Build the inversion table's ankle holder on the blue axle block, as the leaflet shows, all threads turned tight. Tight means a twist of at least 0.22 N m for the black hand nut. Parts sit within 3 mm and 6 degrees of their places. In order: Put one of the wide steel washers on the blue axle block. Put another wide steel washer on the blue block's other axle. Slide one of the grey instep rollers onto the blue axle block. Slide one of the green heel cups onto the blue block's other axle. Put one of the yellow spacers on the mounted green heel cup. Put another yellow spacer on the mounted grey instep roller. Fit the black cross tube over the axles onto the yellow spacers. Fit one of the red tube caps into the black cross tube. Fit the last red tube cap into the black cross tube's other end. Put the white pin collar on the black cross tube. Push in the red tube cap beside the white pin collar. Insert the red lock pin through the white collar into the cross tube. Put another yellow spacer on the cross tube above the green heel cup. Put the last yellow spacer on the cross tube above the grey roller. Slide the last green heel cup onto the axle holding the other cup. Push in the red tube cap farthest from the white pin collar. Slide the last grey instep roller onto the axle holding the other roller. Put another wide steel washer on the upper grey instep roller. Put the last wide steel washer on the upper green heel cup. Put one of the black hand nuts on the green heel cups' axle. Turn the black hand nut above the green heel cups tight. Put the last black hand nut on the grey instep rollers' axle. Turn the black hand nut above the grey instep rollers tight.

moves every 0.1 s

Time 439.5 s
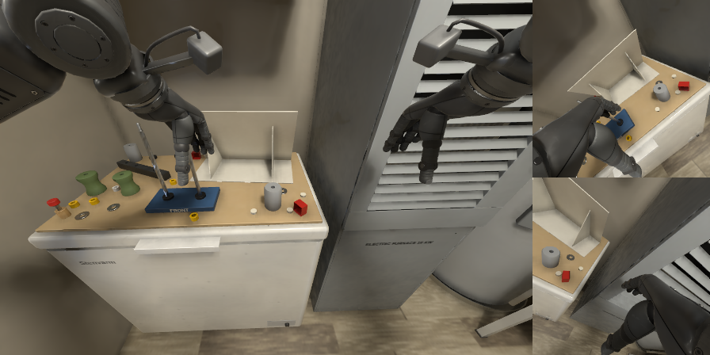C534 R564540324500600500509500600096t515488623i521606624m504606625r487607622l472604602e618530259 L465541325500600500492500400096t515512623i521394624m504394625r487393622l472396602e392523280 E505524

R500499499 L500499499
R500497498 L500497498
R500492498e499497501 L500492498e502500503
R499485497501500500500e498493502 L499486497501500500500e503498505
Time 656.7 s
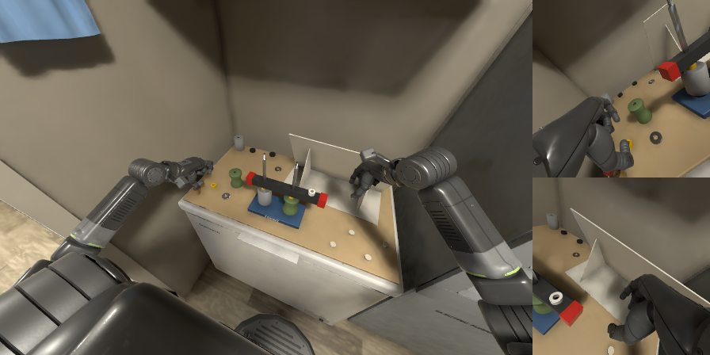C544 R569605346475597506524500597031t516515624i515579625m506543574r490540566l478539559e607595257 L439622375520595523458530414021t517478607i517428608m506456574r490460566l479461559e388603275 E523544

L478509517491483499500
L479511513491484498500
L480512511491484497500
L480512509490484497500
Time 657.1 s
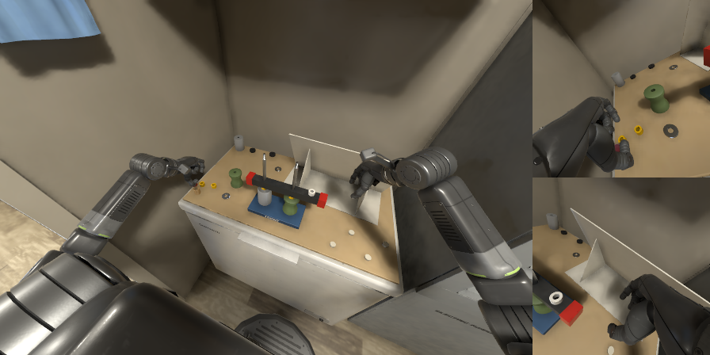C544 R569605346475597506524500597031t516515624i515579625m506543574r490540566l478539559e607595257 L430628381519597514480518404021t517478607i517428608m506456574r490460566l479461559e389603279 E523544

L481512508490484496500
L482512507491485496500
L483512506492486496500
L487509504494489496500
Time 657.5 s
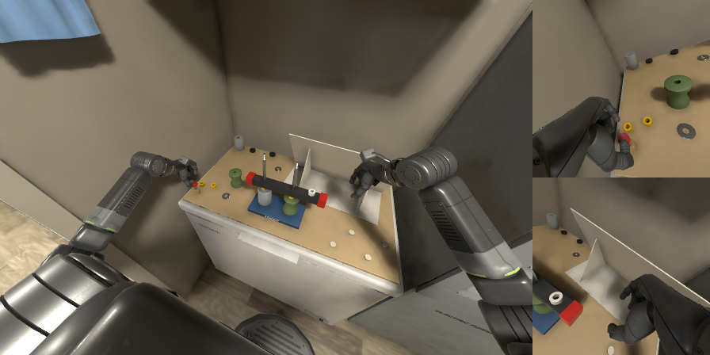C544 R569605346475597506524500597031t516515624i515579625m506543574r490540566l478539559e607595257 L422633384523597505503505400021t517478607i517428608m506456574r490460566l479461559e392604283 E523544

L491507503496492497500
L495503501497495498500
L498500499
hold
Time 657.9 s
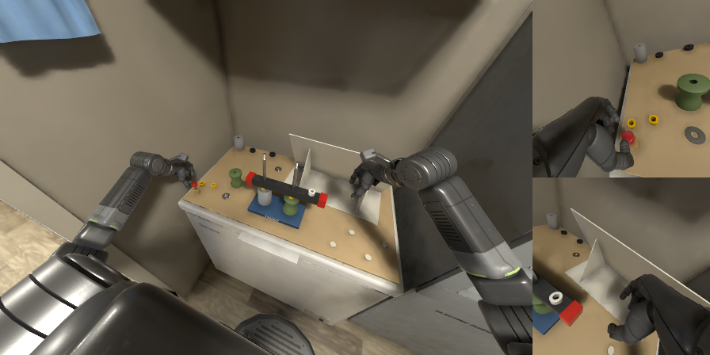C544 R569605346475597506524500597031t516515624i515579625m506543574r490540566l478539559e607595257 L419636385526597502511500401021t517478607i517428608m506456574r490460566l479461559e392604284 E523544

hold
hold
hold
L503505497
L505512495
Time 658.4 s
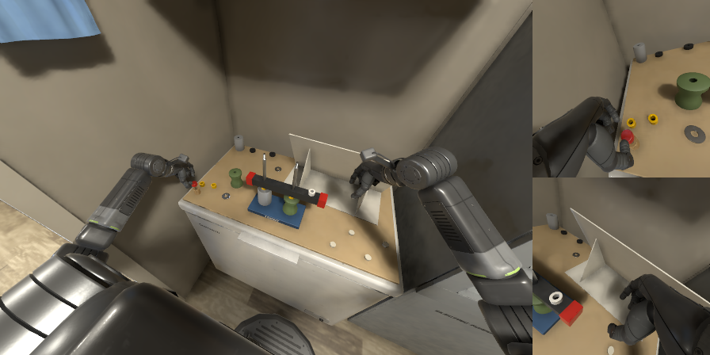C544 R569605346475597506524500597031t516515624i515579625m506543574r490540566l478539559e607595257 L420637384526597503511500401021t517478607i517428608m506456574r490460566l479461559e393605284 E523544

L505516495
L502514498
L501508499
hold
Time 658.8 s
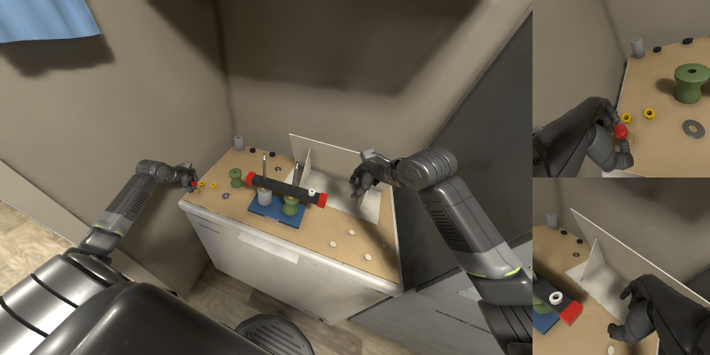C544 R569605346475597506524500597031t516515624i515579625m506543574r490540566l478539559e607595257 L421643384526597502511500401021t517478607i517428608m506456574r490460566l479461559e394607282 E523544

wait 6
Lt500495499i500505500
hold
Lt500496500i500505500
Li501505500
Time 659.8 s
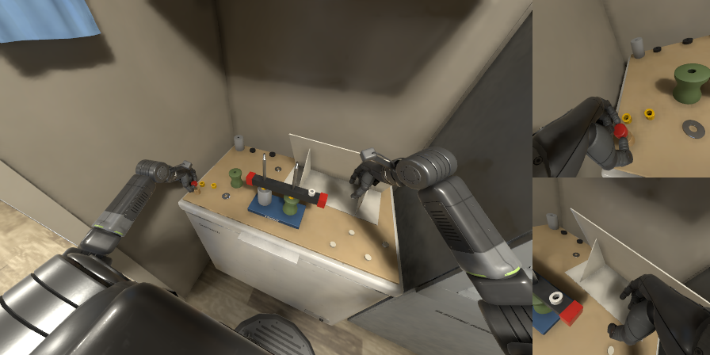C544 R569605346475597506524500597031t516515624i515579625m506543574r490540566l478539559e607595257 L421643384526597503511500401014t517474606i517433608m506456574r490460566l479461559e394607282 E523544

Lt501499500i501505500
Lt501498500i501505500
Lt500501500i500501500
Lt500498499i500502499r500500499
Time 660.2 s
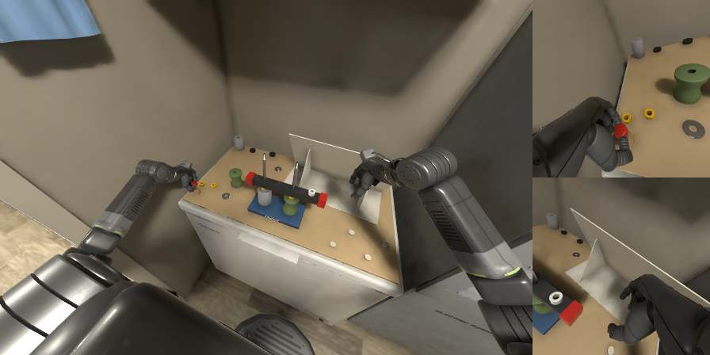C544 R569605346475597506524500597031t516515624i515579625m506543574r490540566l478539559e607595257 L420642384526597503511500401012t518473607i518437608m506456574r490460566l479461559e394607282 E523544

Lt500495497i501505497m500500497r500500497l500500498
Lt500492497i501507497
Lt500494498m500500497r500500497l501500497
Lt500493497i501509496m500500497r500500497
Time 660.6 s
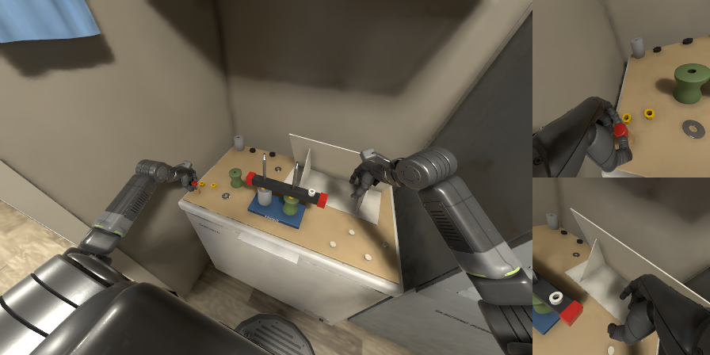C544 R569605346475597506524500597031t516515624i515579625m506543574r490540566l478539559e607595257 L420642384526597503511500401011t518472606i518436608m507456571r490460563l479461557e394607282 E523544

Lm500500497l501499498
Lt500493497m500500497r500500497l500500498
hold
L501494499m500500497r500499497l500500498
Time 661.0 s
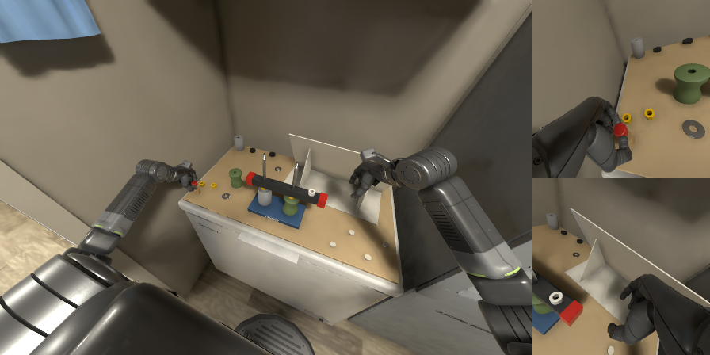C544 R569605346475597506524500597031t516515624i515579625m506543574r490540566l478539559e607595257 L420642384526597503511500401010t518471607i518436608m507456567r490460560l479461554e394607282 E523544

L501487499
L502476499501501500500
L504465499501502500500m500499497r500499498l500499498
L514461499501506501500
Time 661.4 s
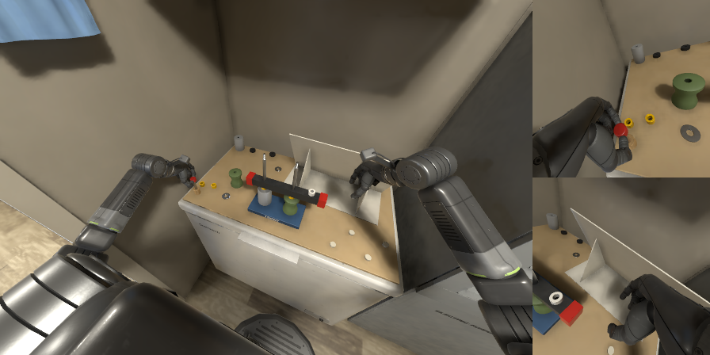C544 R569605346475597506524500597031t516515624i515579625m506543574r490540566l478539559e607595257 L421636384526597503510500401010t517471607i518436608m507456565r490459558l479460553e392604283 E523544

L530464499502513501500
L542470499502517501500r499499499l500499499
L546471498503519501500
L545470496504520501500
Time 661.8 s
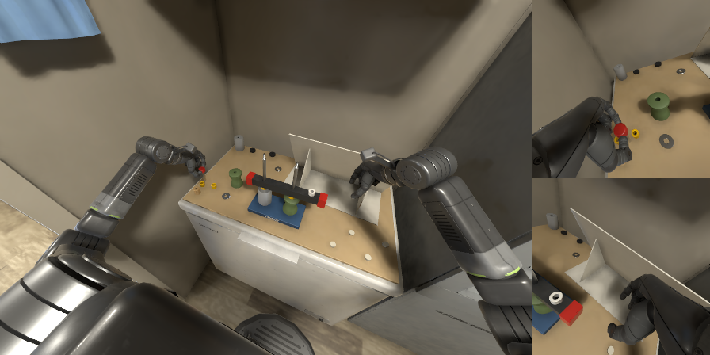C544 R569605346475597506524500597031t516515624i515579625m506543574r490540566l478539559e607595257 L436621384524597500488504401011t517471607i518436608m507455563r490458556l478459551e392600291 E523544

L543471494504519501500
L541471492504519501500
L539471490504519501500
L538472489504519501500
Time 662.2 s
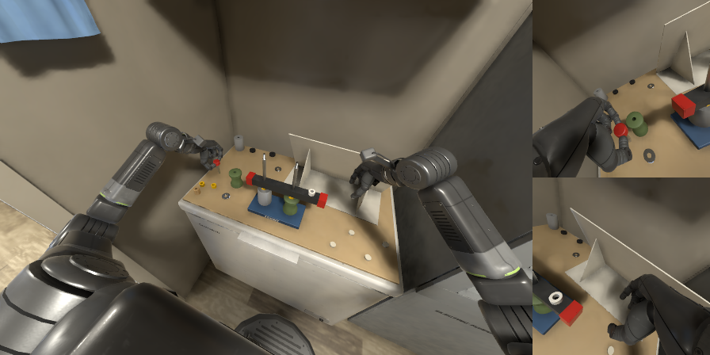C544 R569605346475597506524500597031t516515624i515579625m506543574r490540566l478539559e607595257 L451611382523597500464508407011t517471607i518436608m507455563r490457556l478459551e395596299 E523544

L536473489504519500500
L534476490503519500500
L533478492502519499500
L533481495501520498500
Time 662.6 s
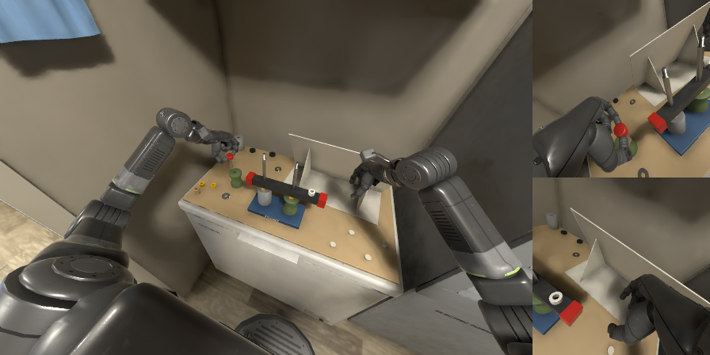C544 R569605346475597506524500597031t516515624i515579625m506543574r490540566l478539559e607595257 L468599377521598498437512423011t517471607i518436608m507455563r490457556l478459551e401594307 E523544

L532483497500520498500
L533484499500519498500
L533485499499519498500
L534486499498519498500
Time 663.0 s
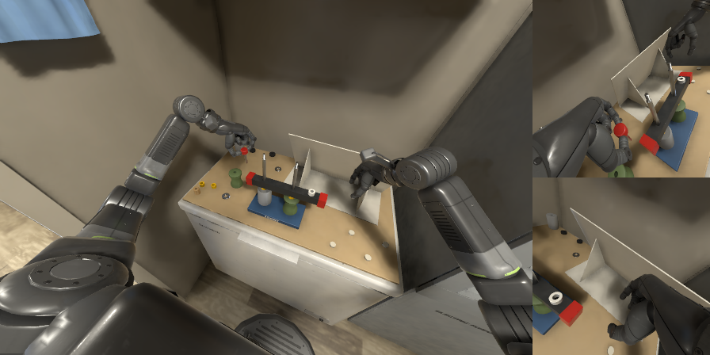C544 R569605346475597506524500597031t516515624i515579625m506543574r490540566l478539559e607595257 L482593377522597491418514445011t517471607i518436608m507455563r490457556l478459551e412592317 E523544

L534486500498519498500
L535487500498519498500
L536488498498519498500
L536488496498518499500
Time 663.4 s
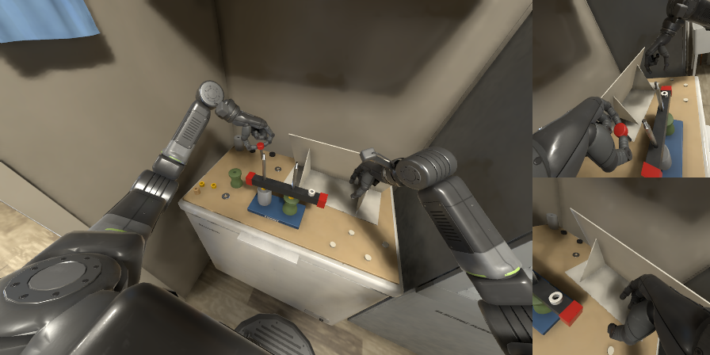C544 R569605346475597506524500597031t516515624i515579625m506543574r490540566l478539559e607595257 L496588377521596481406514469011t517471607i518436608m507455563r490457556l478459551e427587327 E523544

L537489494498518499500
L537490491498519499500
L537491488498519500500
L537492485499519500500
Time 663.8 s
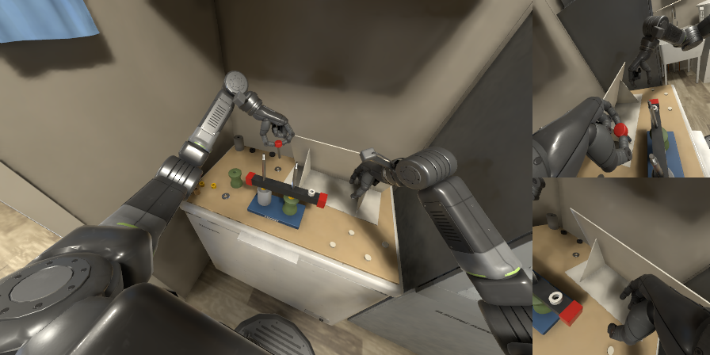C544 R569605346475597506524500597031t516515624i515579625m506543574r490540566l478539559e607595256 L511584373515595473401515496011t517471607i518436608m507455563r490457556l478459551e444580332 E523544

L536494481500519500500
L535496477500520500500
L532498475501519501500
L529501474502518501500
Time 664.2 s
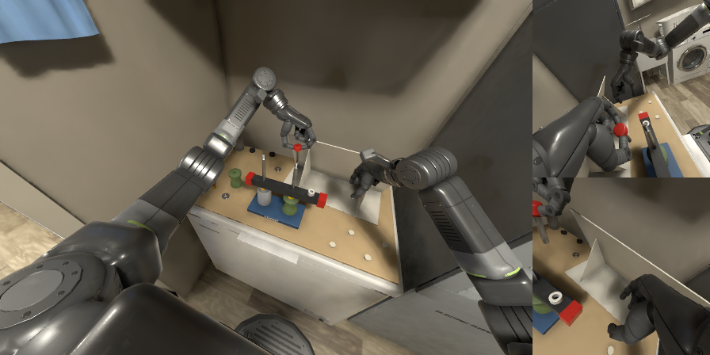C544 R568605346475597506524500597031t516515624i515579625m506543574r490540566l478539559e606595256 L525583365506595470404514524011t517471607i518436608m507455563r490457556l478459551e458575334 E523544

L524505475502517502500e521491499
L518507478502516502500e515490500
L513509481502514502500e511491500
L510511483502513502500e510494499
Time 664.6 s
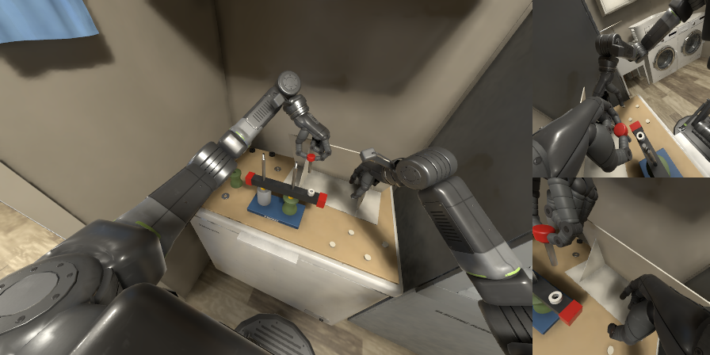C544 R568605346475597506524500597031t516515624i515579625m506543574r490540566l478539559e606595257 L534586356496596472412510546011t517471607i518436608m507455563r490457556l478459551e465572334 E523544

L507513485503513503500e509493500
L506515486503513503500e509493500
L505515487503512503500e508493500
L504515488503511503500t499494497i502510495e509496499
